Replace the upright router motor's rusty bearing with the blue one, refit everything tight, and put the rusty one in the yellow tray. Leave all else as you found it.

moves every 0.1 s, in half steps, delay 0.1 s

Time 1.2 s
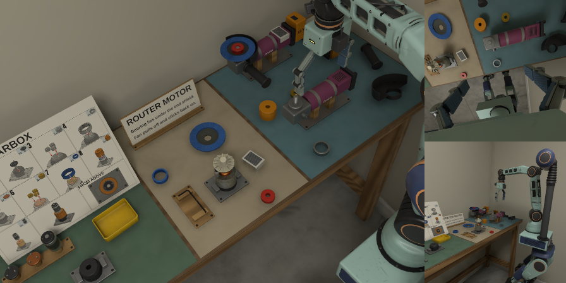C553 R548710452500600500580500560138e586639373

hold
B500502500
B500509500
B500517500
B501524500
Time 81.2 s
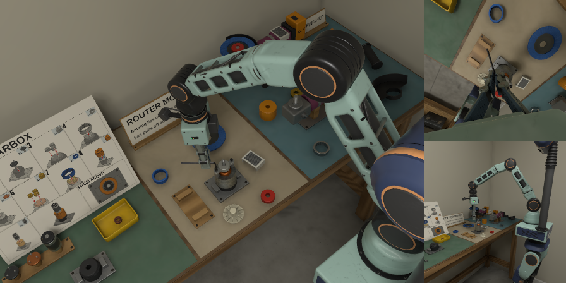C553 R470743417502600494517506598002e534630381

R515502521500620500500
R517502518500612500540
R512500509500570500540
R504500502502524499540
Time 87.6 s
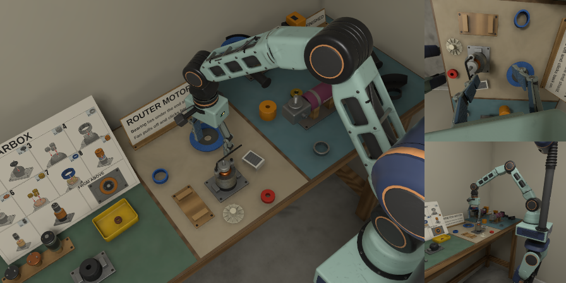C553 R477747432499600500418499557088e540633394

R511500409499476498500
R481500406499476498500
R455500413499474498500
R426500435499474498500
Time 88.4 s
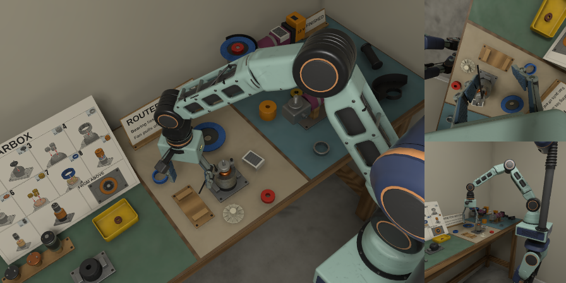C553 R458747406501600500403501523088e534632386

R451500559499476503500
R479500573499476503500
R507500578501474502500
R540500567501474502500
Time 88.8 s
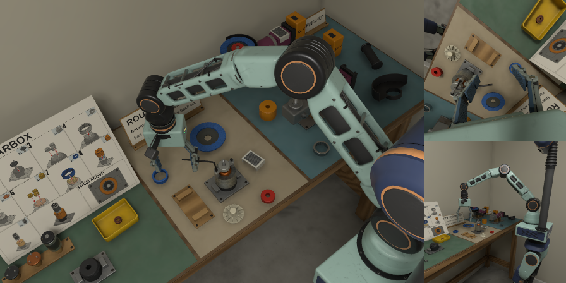C553 R450747419501600500400501503088e527641394

R567500551500474500500
R582498524500476500500
R583500499500476500500
R578500467500474500500
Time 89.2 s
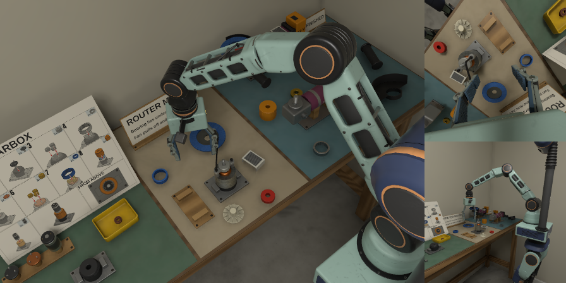C553 R463747428500600500401500486088e536639399

R573500443500474500500
R555500421500476500500
R532500409499476498500
R503500412499478498500
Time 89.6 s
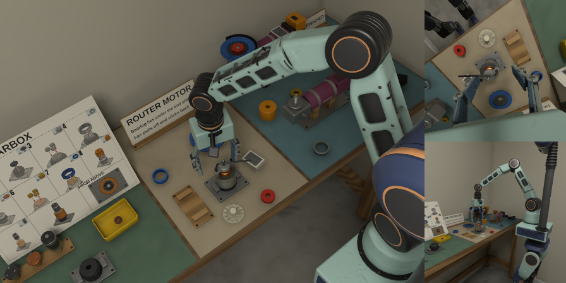C553 R479747414499600501406499465088e548628392

R483500424499482498500
R474500445499486498500
R481498472502490499500
R510486524513494506500
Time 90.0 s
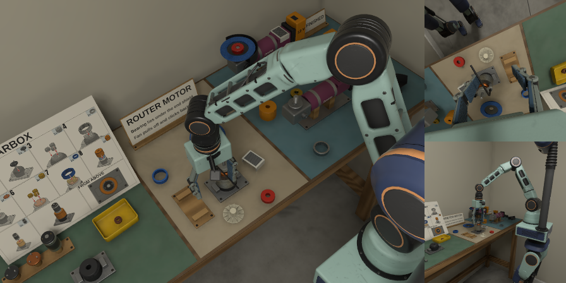C553 R476747400500600501411500454088e547626386

R535476567524498513460
R534482554519500512460
R512494521506500506460
R499500503500500500460
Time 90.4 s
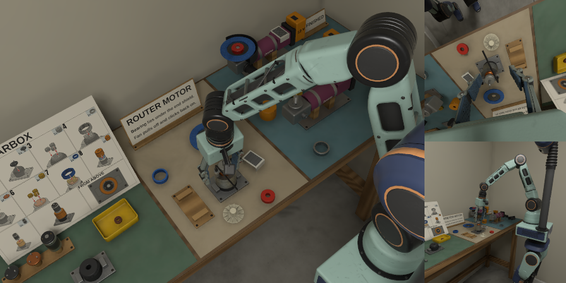C553 R481744409492599513412500452070e553621380

R500500500499502498460
R500500500500500500460
R500500500500500500465
hold
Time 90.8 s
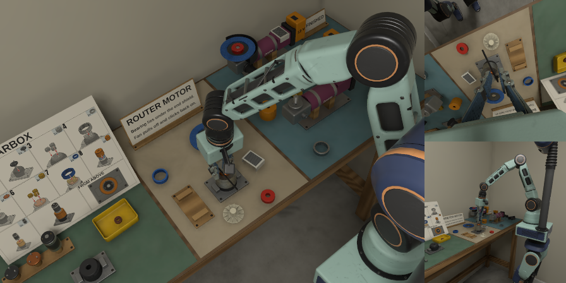C553 R480744409493599513412500452013e553621380

hold
hold
R498500501499500498500
R496498505486500492500
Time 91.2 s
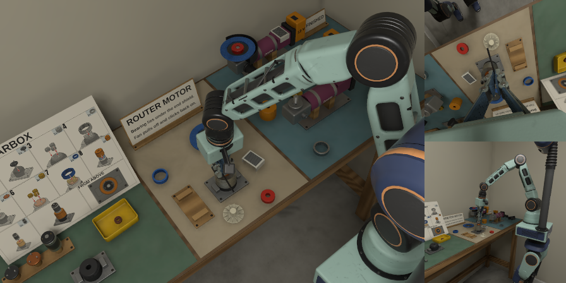C553 R481744409493599513412500452002e553621380

R493496509474508488500
R486498504479550492500
R477500497495594499500
R476502498503614501500
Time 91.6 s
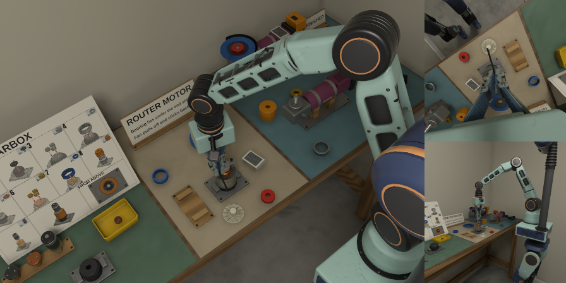C553 R478743410501600499403500476002e550626387

R474502504501616502500
R476502510501618502500
R479502515501620502500
R483502519501620502500
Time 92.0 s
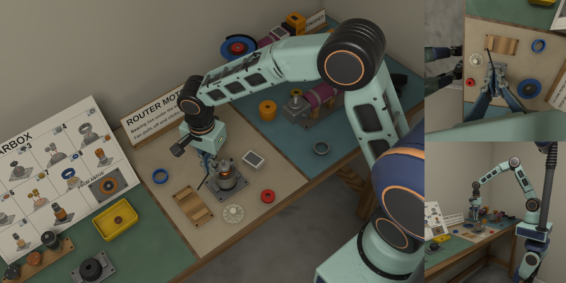C553 R473743411500600500420500560002e543626384

R487502522501618502500
R493502523502618499500
R498502524501620502500
R504502526501618502500
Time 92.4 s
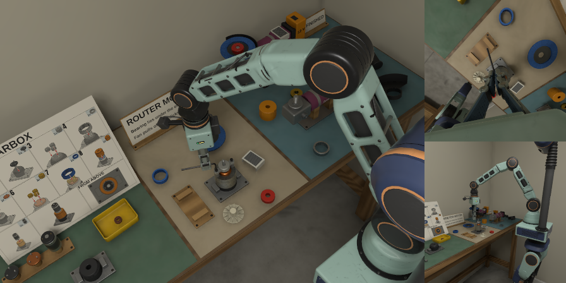C553 R470743415501600499496501600002e538628381

R509500523503610501500
R506500515502572499500
R503500505502528499500
hold
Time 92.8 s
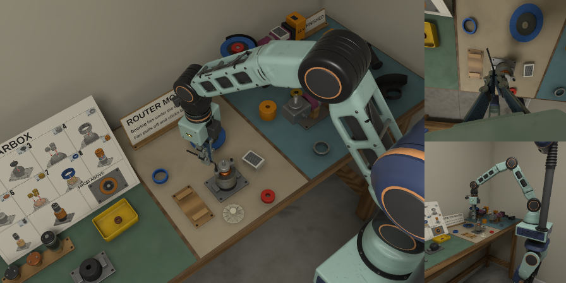C553 R471743419500600500555500584002e536628379

hold
R499500498500490500500
R498498497500478500500
R498490497500482500500
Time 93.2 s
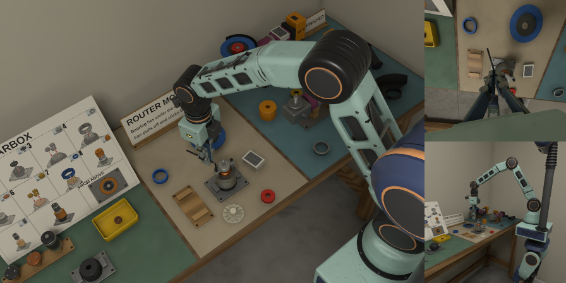C553 R471743419500600500551500586002e536628379

R502480496500486500500
R517478485500458500500
R532480476499422498500
R540492485499406498500
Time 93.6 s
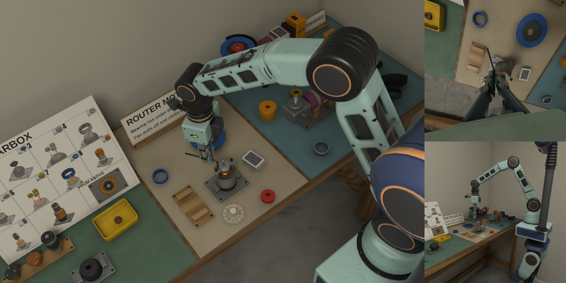C553 R474740417500600501526500596002e539626378

R540496504499404498500
R527500519499404498500
R512502523497410499500
R502504515499444498500
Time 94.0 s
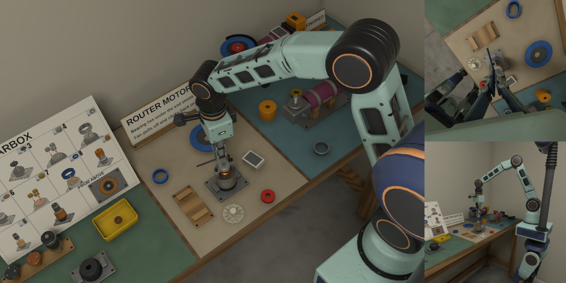C553 R480739417500600500464500593002e546623379

R500504504500480500500
R500502500
hold
R500500500500500500500
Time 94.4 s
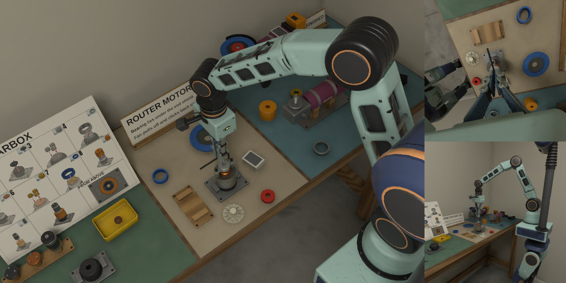C553 R481739419500600500442500581002e546624382

hold
hold
hold
R507506500501498502500
R513510502504498502500
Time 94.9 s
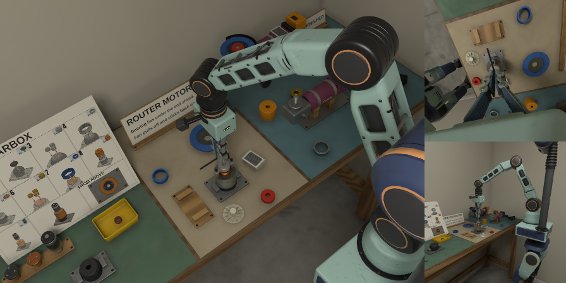C553 R481740419500600500442500581002e546624382

R508508502
R503506501501500502500
R500508500
R500510500
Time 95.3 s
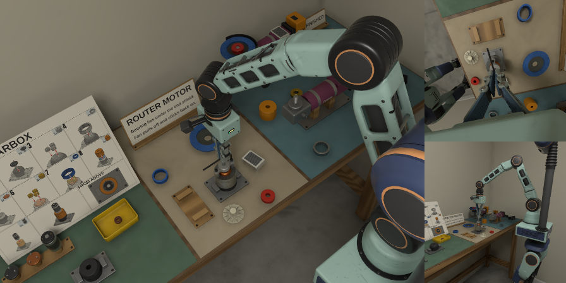C553 R482741419498600502441498581002e547623381

hold
hold
R496504509500548500500
R491504520500598500500
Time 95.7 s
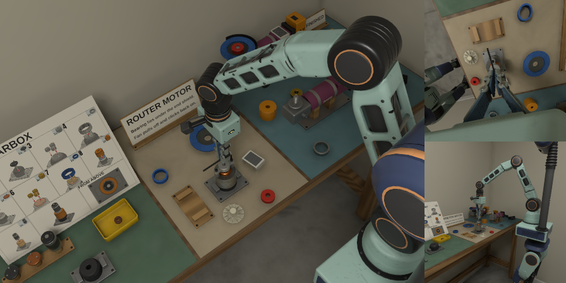C553 R482742420498600502444498583002e547624381

R494504525500618500500
R499504526501620502500
R505502525501620502500
R511502522501620502500
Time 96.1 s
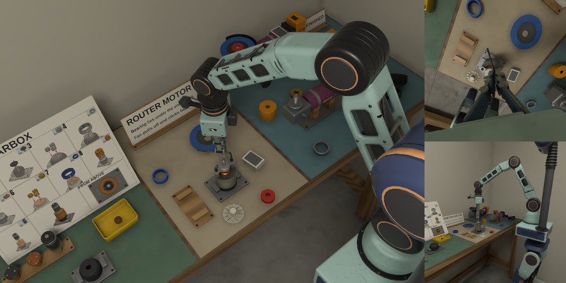C553 R481742425500600502527498596002e542625380

R516502519502620499500
R518500515502610499540
R512500509500570500540
R507500503500526500540
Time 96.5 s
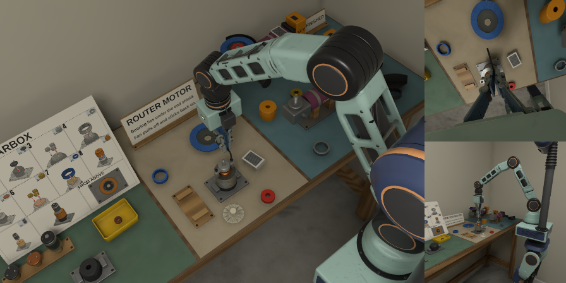C553 R484742429502600501589498546006e539626378

R501500502500504500540
R498500501502500499540
R498500501502500499540
R500500500500500500536
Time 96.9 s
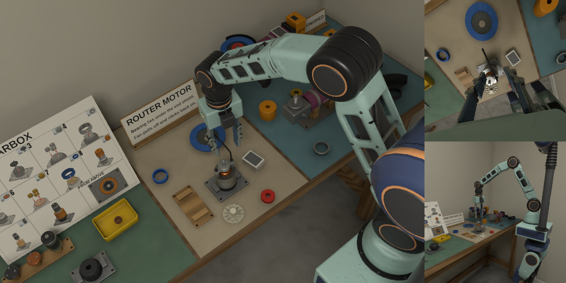C553 R485742429502600501591498541052e539626378

hold
hold
hold
R501502506
R517516541499500503500
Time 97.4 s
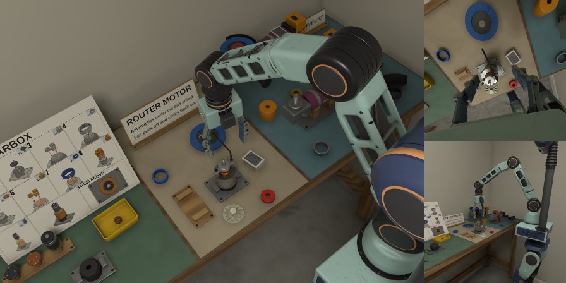C553 R485742429502600501591498541088e539626378

R533530576498498504500
R541524569497496502500
R537508539498494501500
R542498519501488502500
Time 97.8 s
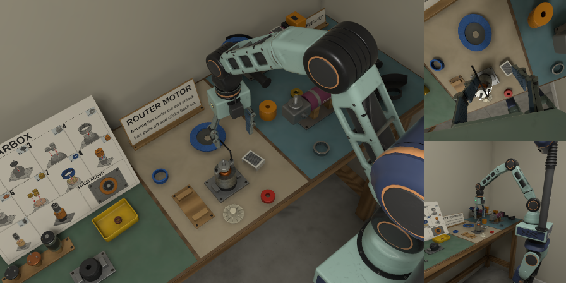C553 R489746439501600500591499542088e539629385

R550498514503484501500
R564500502500480500500
R570500481499476498500
R562500459500474500500
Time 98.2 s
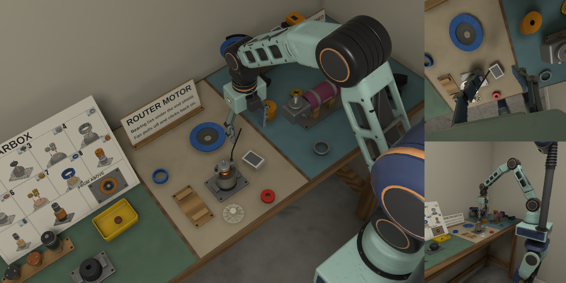C553 R501746443500600500585500553088e545626386

R542500438500474500500
R509500422500474500500
R479500417501474497500
R454500430501474497500
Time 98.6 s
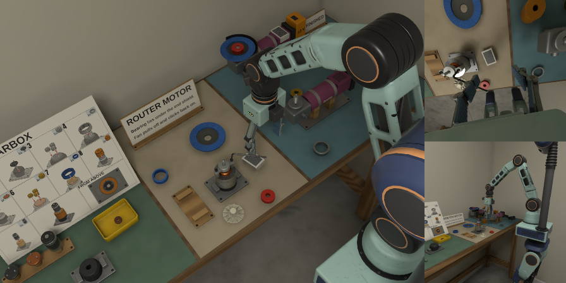C553 R511746433499600500575501566088e553620378

R435500450499476498500
R418502476497476499500
R407502500498474501500
R405502529498474501500
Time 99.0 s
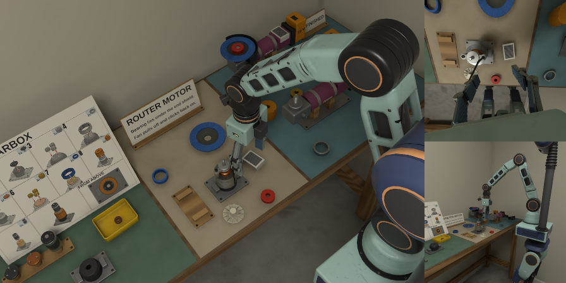C553 R497746420500600500559499581088e549621375

R417500552500474500500
R442500579500476500500
R467500594499476503500
R497500593499474503500
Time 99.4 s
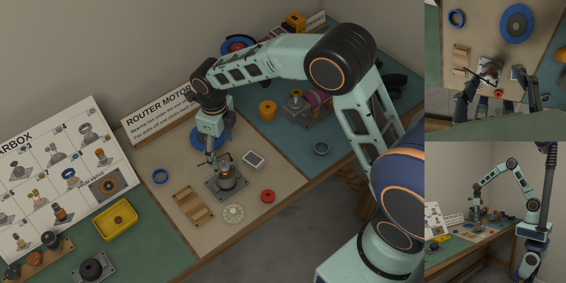C553 R480747430501600500542500591088e538629385

R521500578501474502500
R545500559503476501500
R562500542501476502500
R574500514501474502500
